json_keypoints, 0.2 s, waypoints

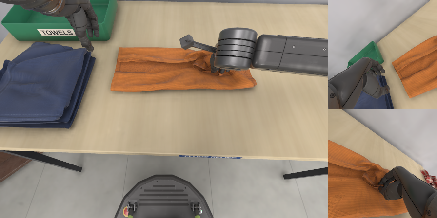R 522 -165 22, 7 -2 -100, 93 -35 8, 0, tips 15 46 121, 20 58 126, 4 54 123, -13 52 122, -27 54 109. L 511 188 151, 0 0 -100, -100 -2 0, 39, tips 15 -20 124, 21 -74 125, 4 -74 125, -13 -75 122, -27 -76 110. Base. Head 0 52. Camera 154 1 434, 47 0 -88, 0 -100 0
{"right": {"points": [513.6, -162.1, 141.6, 512.9, -161.6, 21.2, 531.6, -168.5, 22.7], "thumb": [15.4, 46.0, 121.3], "index": [20.3, 58.2, 125.6], "middle": [4.1, 53.9, 123.4], "ring": [-12.7, 51.8, 121.6], "little": [-27.1, 53.9, 108.9]}, "left": {"points": [511.3, 187.7, 270.8, 481.6, 187.2, 150.8, 540.9, 188.5, 150.8], "thumb": [14.5, -19.9, 124.2], "index": [21.0, -74.2, 125.4], "middle": [3.7, -74.3, 125.2], "ring": [-12.8, -74.8, 121.8], "little": [-27.4, -76.1, 109.6]}, "base": [0.0, 0.0, 0.000], "head": [0.001, 0.900]}

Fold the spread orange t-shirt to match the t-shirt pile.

{"right": {"points": [514.4, -162.8, 147.4, 513.7, -162.3, 27.0, 532.6, -169.3, 28.6], "thumb": [18.2, 67.0, 110.2], "index": [20.0, 39.2, 118.5], "middle": [4.5, 49.0, 121.5], "ring": [-12.7, 51.6, 121.6], "little": [-27.1, 52.9, 108.9]}, "left": {"points": [511.6, 187.4, 270.9, 481.8, 187.0, 150.9, 541.1, 188.3, 150.8], "thumb": [14.7, -20.4, 124.2], "middle": [3.8, -74.3, 125.2], "ring": [-12.8, -74.0, 121.8], "little": [-27.3, -76.3, 109.5]}, "base": [0.1, 0.0, 0.000]}
